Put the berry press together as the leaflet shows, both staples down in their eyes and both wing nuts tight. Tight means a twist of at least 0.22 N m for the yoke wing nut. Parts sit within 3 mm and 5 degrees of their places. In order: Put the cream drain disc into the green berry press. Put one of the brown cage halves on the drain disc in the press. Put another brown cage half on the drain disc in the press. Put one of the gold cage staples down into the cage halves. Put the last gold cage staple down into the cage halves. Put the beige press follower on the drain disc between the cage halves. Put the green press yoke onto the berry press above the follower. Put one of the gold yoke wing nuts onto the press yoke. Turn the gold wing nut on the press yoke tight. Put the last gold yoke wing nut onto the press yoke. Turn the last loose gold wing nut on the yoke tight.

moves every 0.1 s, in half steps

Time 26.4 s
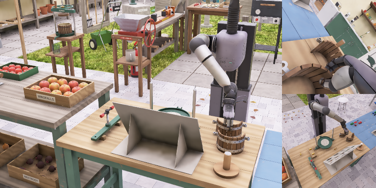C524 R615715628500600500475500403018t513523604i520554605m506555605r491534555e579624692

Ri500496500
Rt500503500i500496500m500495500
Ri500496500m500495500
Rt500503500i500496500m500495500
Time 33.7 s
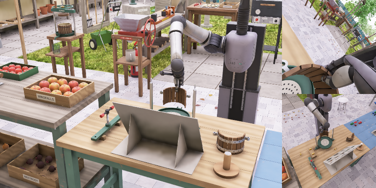C524 R554692694499600497531504595002t512530604i519545605m505545605r491536547e556601730

R503558503499520502500
hold
hold
hold
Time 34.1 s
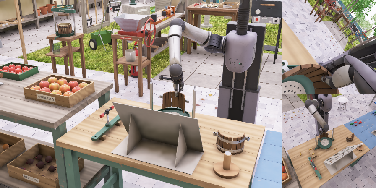C524 R554697694498600496537504593002t512530604i519545605m505545605r491536547e555604728

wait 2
R501500498
R501504496500502500500
R498514490t502533481m499485492
R496520486498504499500
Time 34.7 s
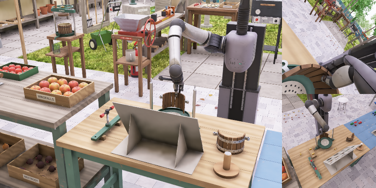C524 R554698694498600496538504593002t512530604i519545605m505545605r491536547e555605727

R496524486
R496524486
R496522489i497484492m498483490
R498520490
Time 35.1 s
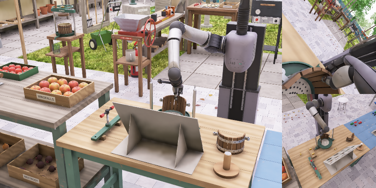C524 R552702691499600496539504592002t510530604i519544605m506546606r491536547e554608724

R498516493
R499514494
R500510497
R501512498
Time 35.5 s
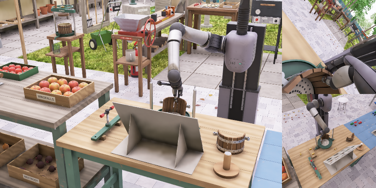C524 R552704690499600496539504592002t509530604i520544605m505546606r491536547e554610723

Rt506533481i496486493m499482489
hold
hold
Ri495488494
